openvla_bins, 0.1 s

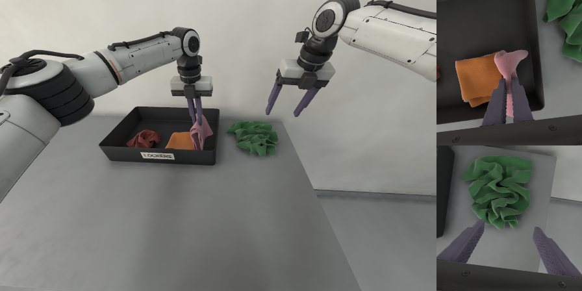R 228 -121 514, -4 54 84, 100 7 0, 91. L -81 -94 571, 2 68 73, 100 3 -6, 10. Base. Head 6 43. Camera 475, 0 -73 -68

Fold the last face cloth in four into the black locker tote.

128 128 128 128 128 128 181 122 129 130 127 130 126 11 128 128 128 128 128
